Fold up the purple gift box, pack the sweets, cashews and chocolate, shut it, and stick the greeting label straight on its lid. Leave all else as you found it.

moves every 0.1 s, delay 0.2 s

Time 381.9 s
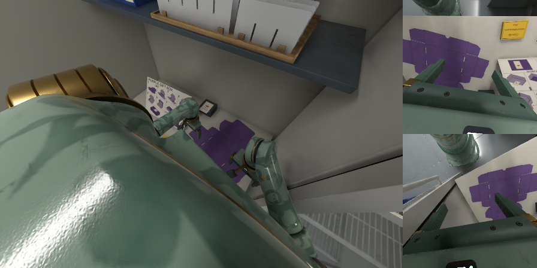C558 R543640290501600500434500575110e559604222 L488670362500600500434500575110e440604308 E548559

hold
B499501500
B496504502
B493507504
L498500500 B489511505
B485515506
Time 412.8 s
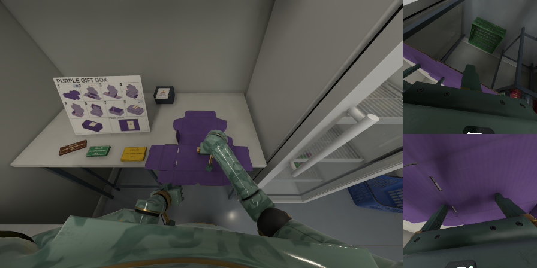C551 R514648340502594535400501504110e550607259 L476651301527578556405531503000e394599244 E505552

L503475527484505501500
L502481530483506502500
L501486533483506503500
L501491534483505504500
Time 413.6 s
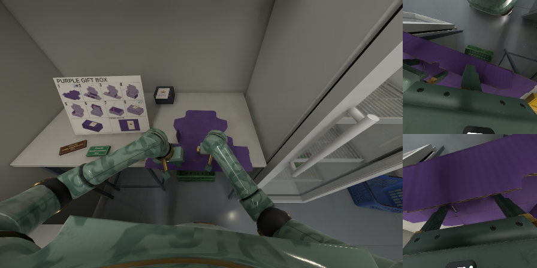C551 R514648340502593536400501505110e550607259 L478637321525596510403525503000e401593277 E505552

L501512515498501502500
L501513512500500502500
L500516511
L500519511
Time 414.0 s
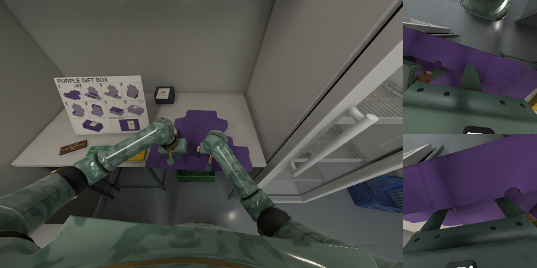C551 R515648341502593536400501505110e550607260 L478640329522598502402521503000e408592285 E505552

L500522511
L500522511
R500502504499500500500 L500502504499500500510
L500501503499500500505
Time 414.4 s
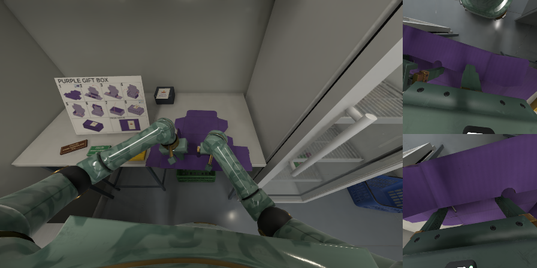C551 R515648342502593537400501504110e550607261 L478642331521598503402521503000e410593286 E505552

L501501502
hold
hold
hold
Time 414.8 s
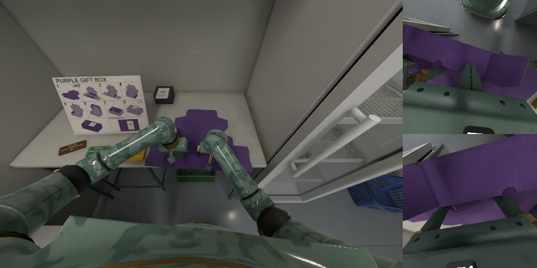C551 R515648341502593536400501505110e550607259 L478641330521598502402521503000e409592285 E505552

L501503499
hold
R500505499 L500499494502501499500
R500510499 L495490481507501496500
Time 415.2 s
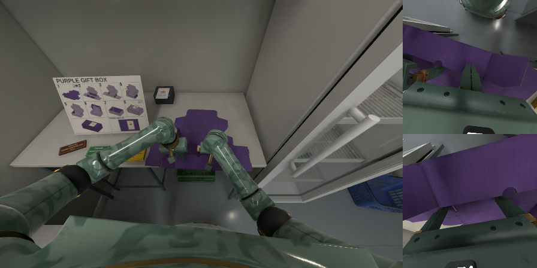C551 R515648341502593536400501505110e550607259 L478641330521598502402521503000e409592285 E505552

R500514499 L492486468511501494500
R500515499 L491490459513499494500
L493497456513503496516
L493502457512517501500
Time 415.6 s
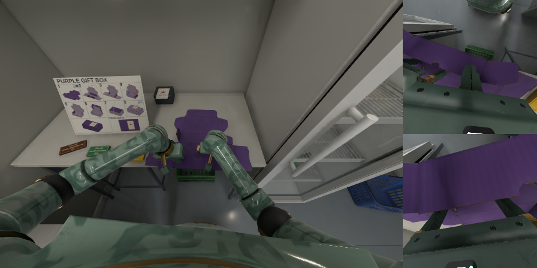C551 R515648342502593538400501505110e550607260 L476636322527595514404526507000e401592279 E505552

L492506462511530507527
L490511468510539510500
L488515476509543512536
L487520486509544513500
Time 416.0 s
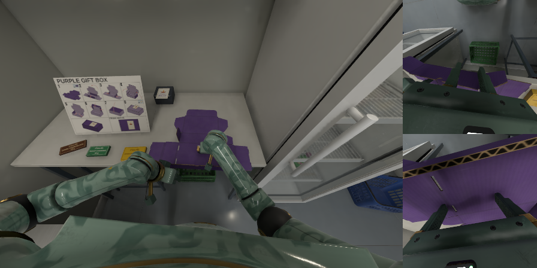C551 R515648342502593538400501505110e550607260 L472638304529593522410518539039e390591266 E505552

L489520495509537511500
L493512499505520505500
L498504501501506501500
hold
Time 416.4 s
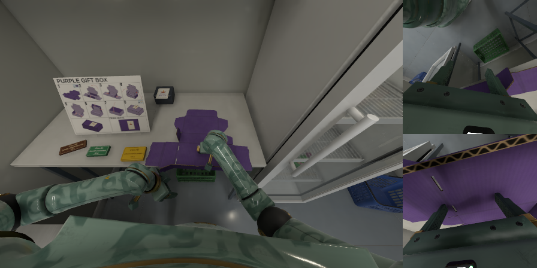C551 R515648342502593537400501505110e550607260 L467645298525595520445498583075e385587265 E505552

L500500502
hold
hold
L499500502
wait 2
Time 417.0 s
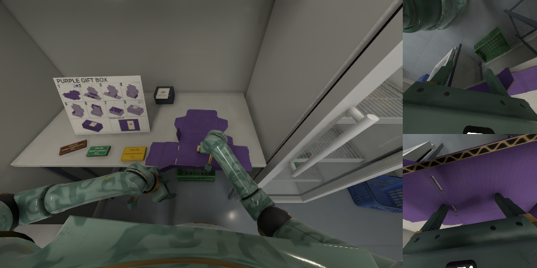C551 R515648342502593537400501505110e550607260 L467645298526595519446497584075e385586265 E505552

hold
L491502514
L482503526
L483500533
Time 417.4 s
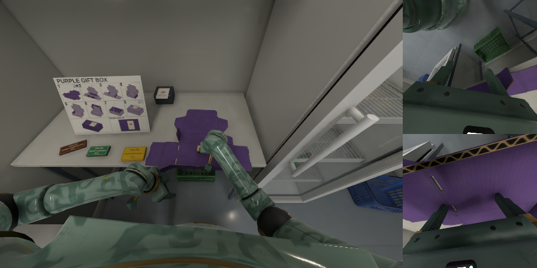C551 R515648342502593537400501505110e550607260 L467645298526595519446498584075e384586265 E505552

L490496536
L501493536
L511492534499500500500
L521492528498501501500
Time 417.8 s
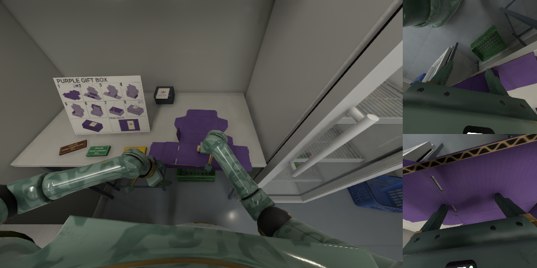C551 R515648342502593537400501505110e550607260 L462644314526595519446498584075e384582271 E505552

L528493522497501501484
L533498513495501502500
L533503505493502504460
L526506499492502505475
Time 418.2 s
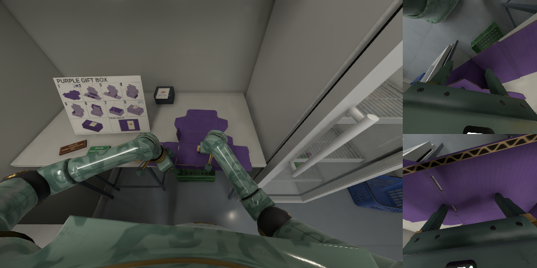C551 R515648342502593537400501505110e550607260 L472642323524596514447501585059e395586281 E505552

L517506497493501504490
L510505496496501503486
L506505497
hold
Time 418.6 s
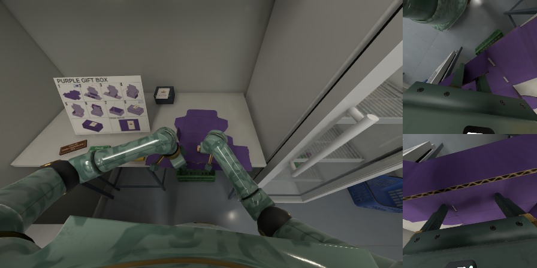C551 R515648342503593538400501505110e550607260 L480643321518598504449505586022e405588288 E505552

L504504500499499499518
L503503502499499498500
L499501506501499498518
L494498507503499498500
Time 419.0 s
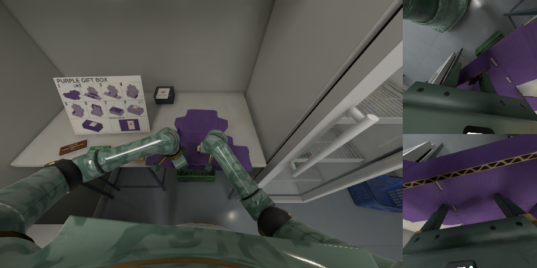C551 R514648342502593537400501505110e550607260 L481644321518598504449506586040e405588288 E505552

L488496506505497497496
L475496504507491495500
L462497503509484494484
L454498500511478493500
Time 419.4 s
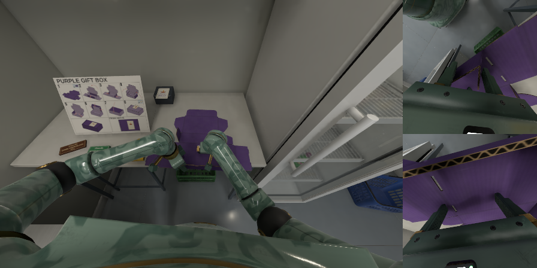C551 R514648342502593537400501505110e550607260 L475642323522597512444502583053e398587283 E505552

L453500497512474492473
L463505490511468492500
R501515498 L475511486510463491486
L487523488511459491500
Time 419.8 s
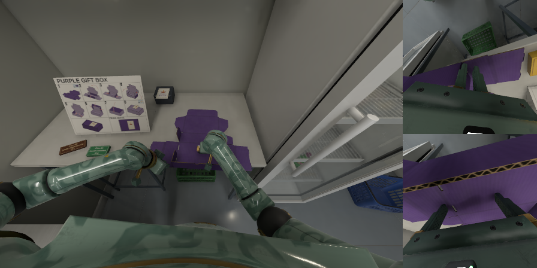C551 R515648342503593537400501505109e550607260 L457642321523590537417498555014e382582266 E505552

L494531493510461491500
L499522497506475494500
L500509500
hold
